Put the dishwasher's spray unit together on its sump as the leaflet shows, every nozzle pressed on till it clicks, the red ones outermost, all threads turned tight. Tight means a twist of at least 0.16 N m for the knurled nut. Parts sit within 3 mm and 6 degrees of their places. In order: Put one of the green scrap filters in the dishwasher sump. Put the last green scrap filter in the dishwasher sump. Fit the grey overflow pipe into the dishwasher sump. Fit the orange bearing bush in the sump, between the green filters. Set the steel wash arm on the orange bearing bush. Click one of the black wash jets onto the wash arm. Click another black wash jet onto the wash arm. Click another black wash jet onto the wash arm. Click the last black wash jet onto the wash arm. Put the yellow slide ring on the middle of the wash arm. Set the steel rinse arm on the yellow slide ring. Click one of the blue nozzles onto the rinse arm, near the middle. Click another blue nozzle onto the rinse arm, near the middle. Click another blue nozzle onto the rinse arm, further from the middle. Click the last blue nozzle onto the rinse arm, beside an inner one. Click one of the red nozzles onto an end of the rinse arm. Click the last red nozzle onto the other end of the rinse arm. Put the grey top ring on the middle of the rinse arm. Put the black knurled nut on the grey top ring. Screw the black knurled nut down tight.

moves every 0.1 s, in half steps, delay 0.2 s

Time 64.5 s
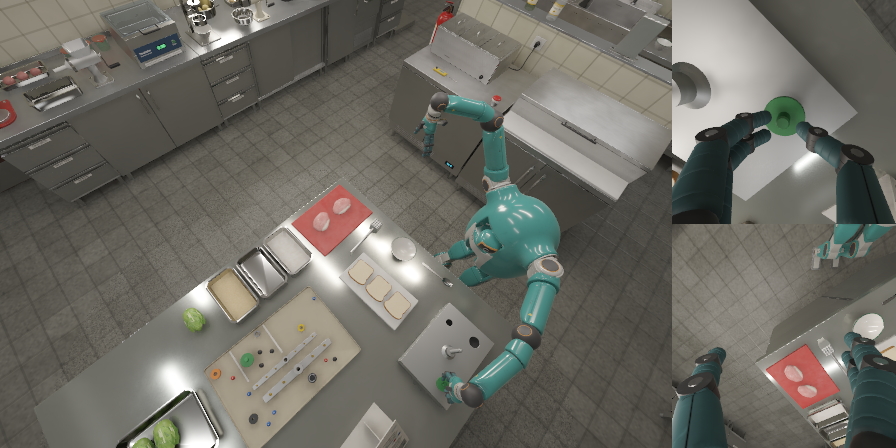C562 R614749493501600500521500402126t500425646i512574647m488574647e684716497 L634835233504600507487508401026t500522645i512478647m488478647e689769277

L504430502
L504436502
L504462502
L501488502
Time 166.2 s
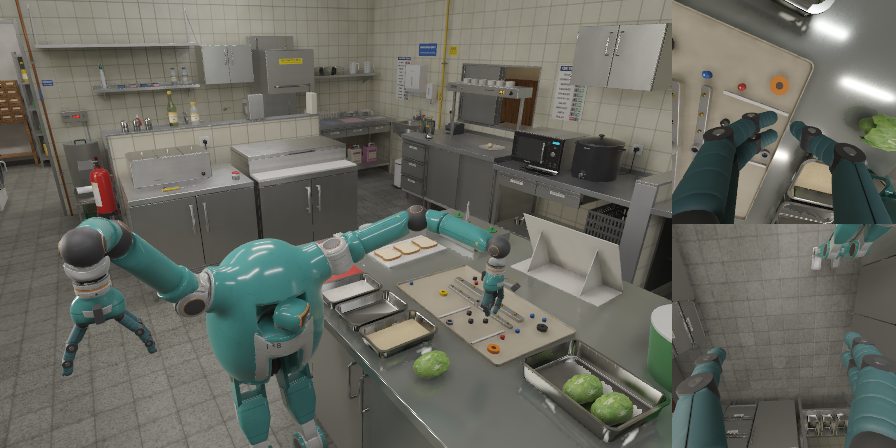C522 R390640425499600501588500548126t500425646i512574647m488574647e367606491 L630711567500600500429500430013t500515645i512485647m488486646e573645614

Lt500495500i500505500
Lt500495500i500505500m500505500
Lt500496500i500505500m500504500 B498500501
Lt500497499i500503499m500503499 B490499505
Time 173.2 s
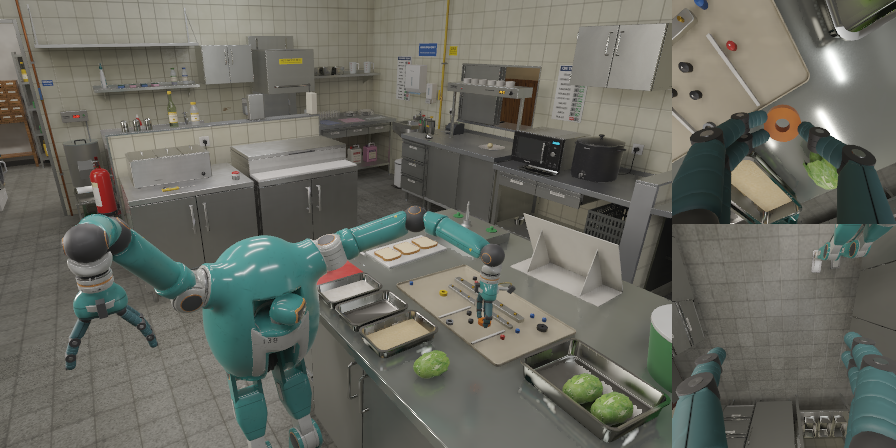C522 R389640430499600501587500550126t500425646i512574647m488574647e364606495 L621712557500600500486500401031t500524645i512474647m488477646e571644611

L455480487
L476492494t500491498i500509498m500506499
Lt500493498i500508498m500504499
hold
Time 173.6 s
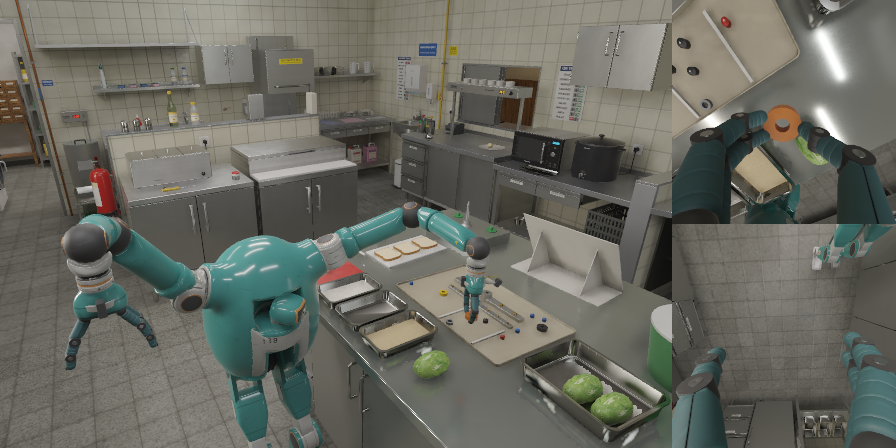C522 R389640430499600501587500550126t500425646i512574647m488574647e364606495 L610706554501600500486500401031t500524645i512474647m488477646e569642616

hold
B499500500
B495499499
B489499499
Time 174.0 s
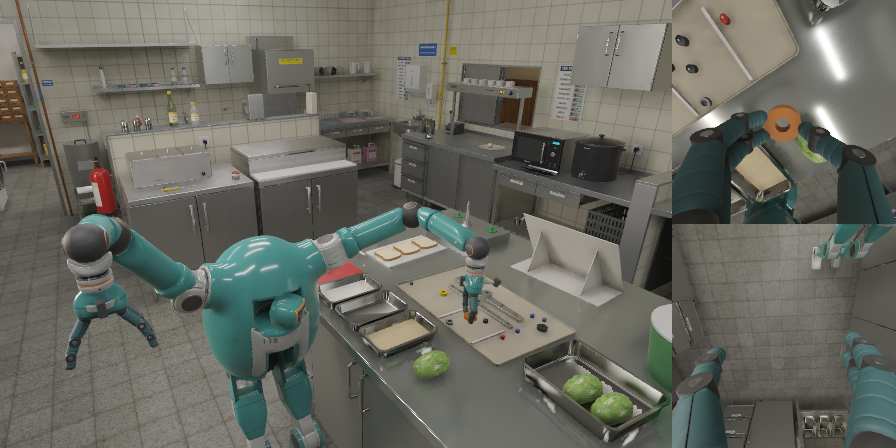C522 R389640430499600501587500550126t500425646i512574647m488574647e364606495 L609705554500600500486500401032t500524645i512474647m488477646e569642616

B483498498
L497498503 B477498497
B472497496
B467497496
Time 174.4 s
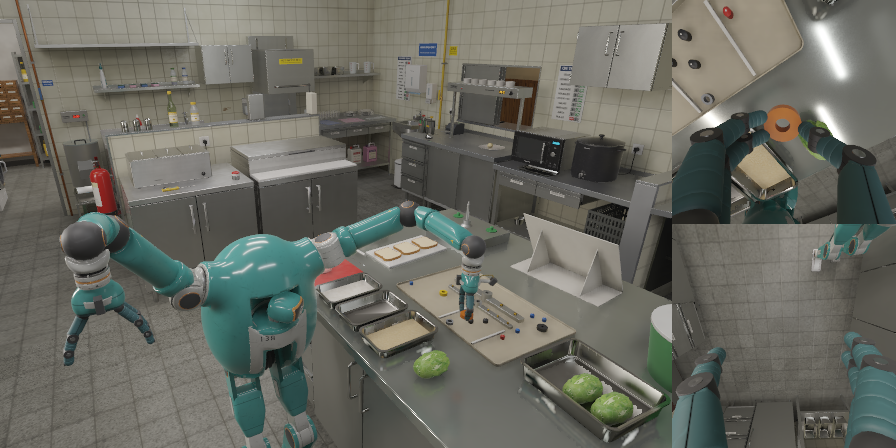C522 R385640434499600501587500549126t500425646i512574647m488574647e361606499 L606705557500600500486500401032t500524645i512474647m488477646e567642619

B462496495
B457495495
B452495494
B448495493
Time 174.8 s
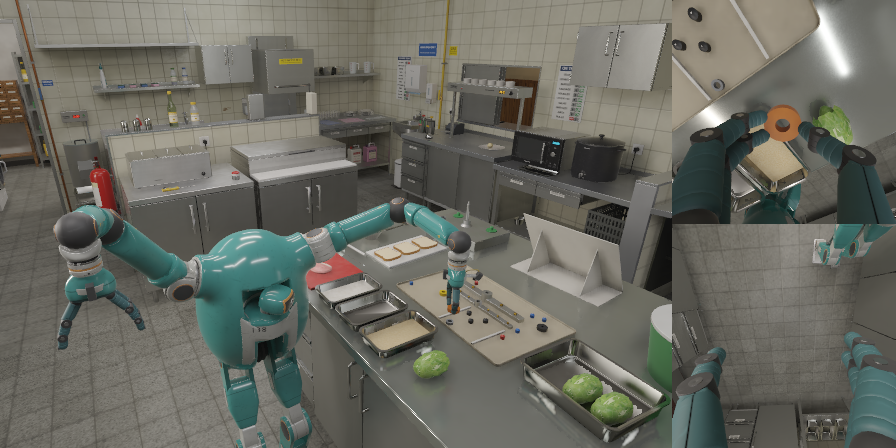C522 R375640447499600501588500548126t500425646i512574647m488574647e352606511 L597706567500600500485500401032t500524645i512474647m488477646e559642629

B444495493
B441494493
B438494492
B434493491
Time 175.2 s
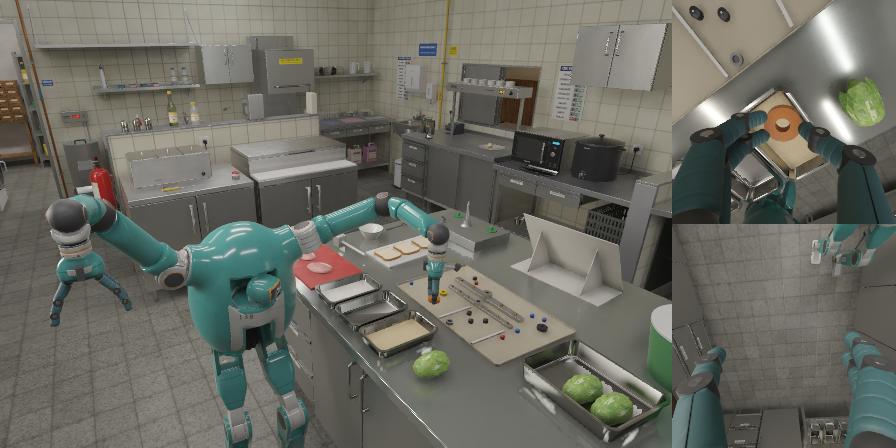C522 R359640468499600501589500546126t500425646i512574647m488574647e338606531 L583705583500600500483500402032t500524645i512474647m488477646e547642645

B432493491
B430493491
B428493491
B427493491
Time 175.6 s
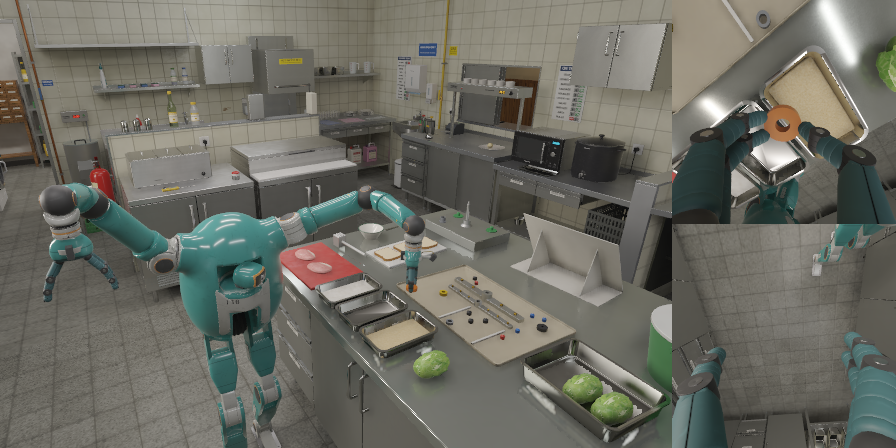C522 R342640490500600501590500544126t500425646i512574647m488574647e321606557 L569705600500600500480500402032t500524645i512474647m488477646e533642665

B426493491
B426493491
B426492490
B427492490
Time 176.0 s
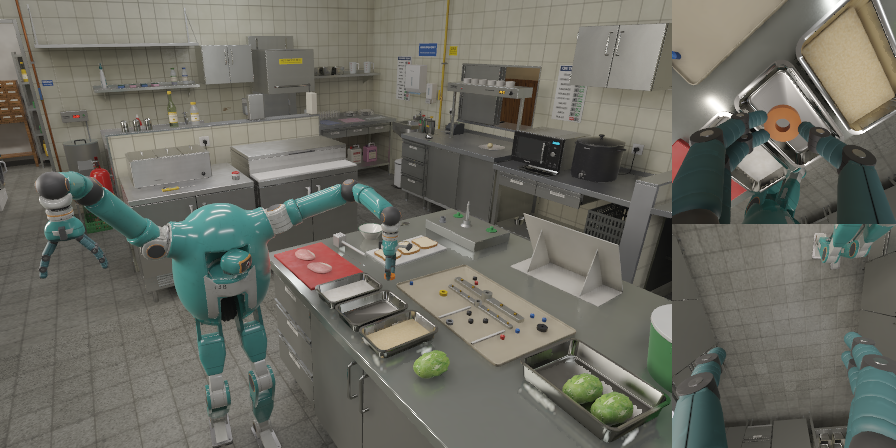C522 R318640522500600501591500542126t500425646i512574647m488574647e302606586 L549705625500600500477500403032t500524645i512474647m488477646e517642688

B428493491
B430493491
B431493491
B434494492
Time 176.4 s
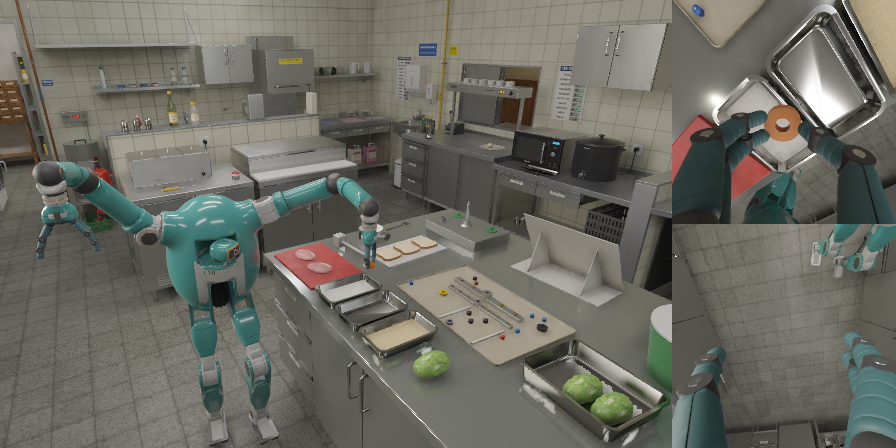C522 R298640552500600501592500539126t500425646i512574647m488574647e284606616 L532705648500600500475500403032t500524645i512474647m488477646e502642712

B436494492
B440494492
B443494493
B447495494
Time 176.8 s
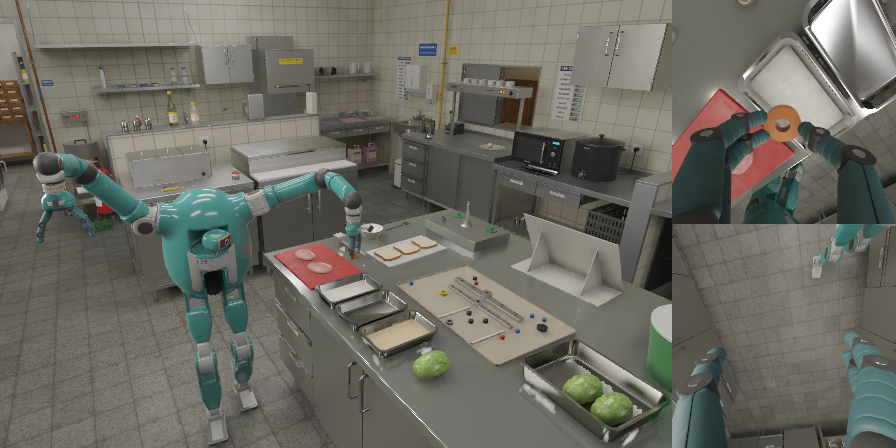C522 R282640579500600501593500537126t500425646i512574647m488574647e268606644 L517705669500600500472500404032t500524645i512474647m488477646e489642734

B451495494
B457495494
B461496495
B466497496
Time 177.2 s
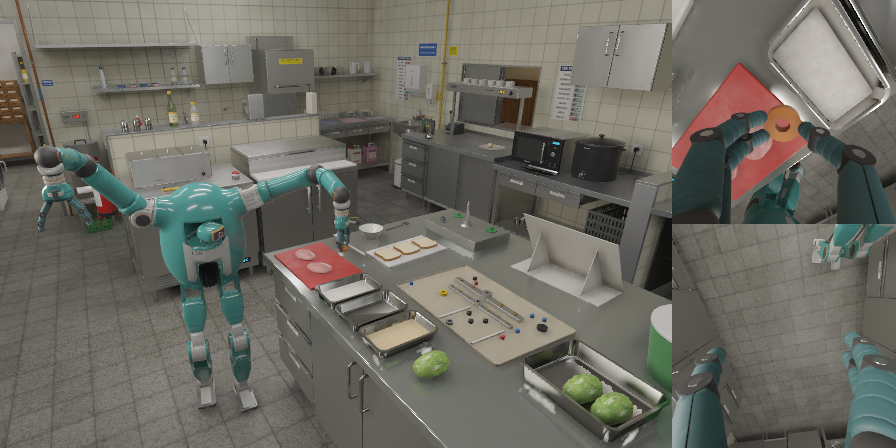C522 R269640601500600501594500535126t500425646i512574647m488574647e256606666 L506705686500600500470500405032t500524645i512474647m488477646e478642753

B471497496
B477497497
B482498498
B488499498
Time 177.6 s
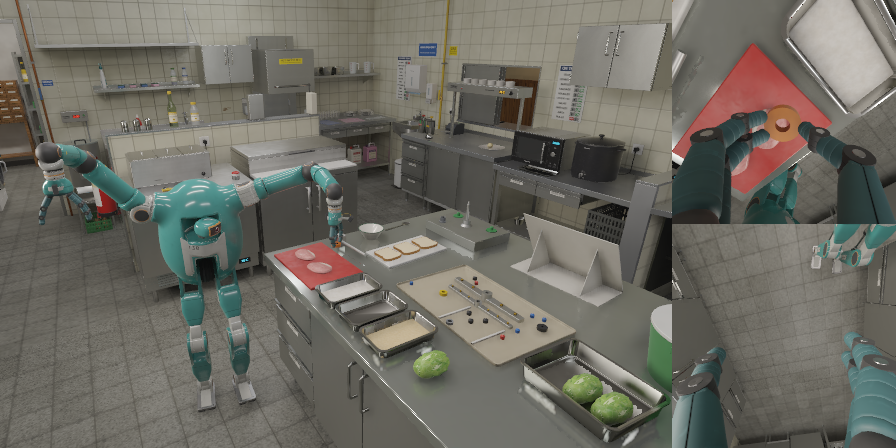C522 R261640614500600501594500534126t500425646i512574647m488574647e249606681 L499705697500600500469500405032t500524645i512474647m488477646e472642764

B494499499
B496501499
B491504495
B482508490
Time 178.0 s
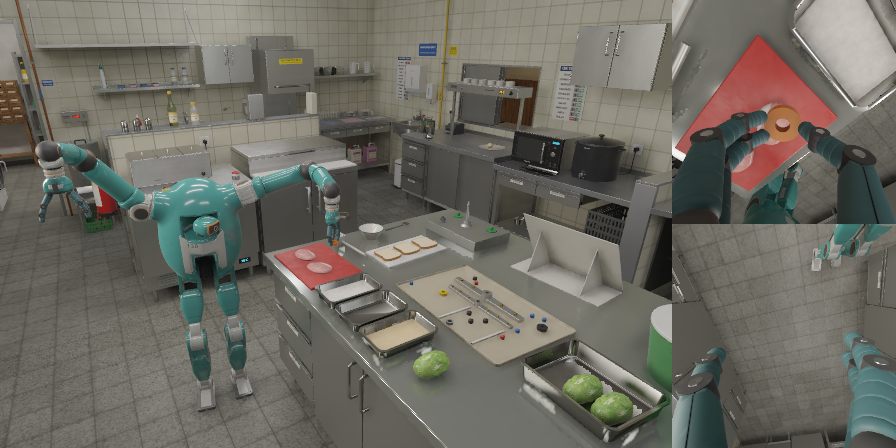C522 R258640618500600501594500533126t500425646i512574647m488574647e246606687 L497705700500600500469500405032t500524645i512474647m488477646e469642769

B472512484
B463517480
B455521475
B449524472
